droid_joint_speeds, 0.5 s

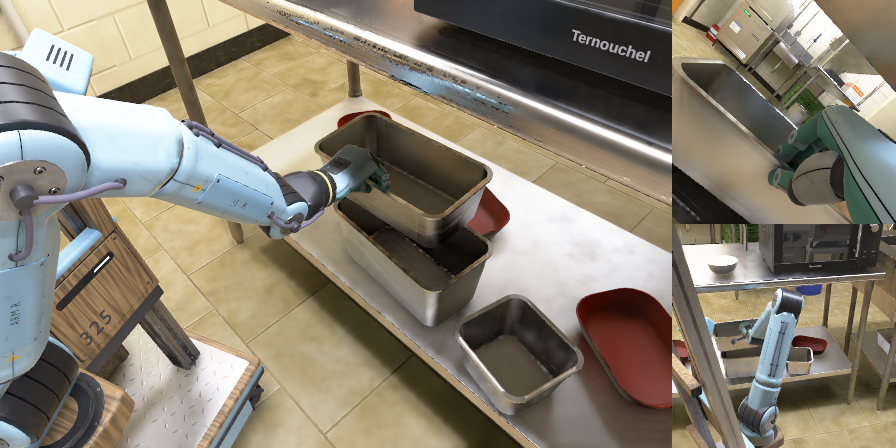R joints -15 25 49 130 -6 -36 -22, 583 477 285, 22 51 -83, 17 82 54, 0, tips 16 42 124, 21 55 126, 3 53 125, -12 52 122, -26 51 109. Torso joints 146. Camera 871 -132 866, -36 61 -71, 90 42 -10

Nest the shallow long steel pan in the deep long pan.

[0.01, 0.02, -0.03, 0.03, 0.00, -0.03, -0.01, 1.00, -0.002, -0.001, 0.000, 0.000, 0.000, 0.000, 0.000, 0.000, 0.000, 0.000, 0.000, 0.000, -0.002, -0.002, 0.000, 0.000]
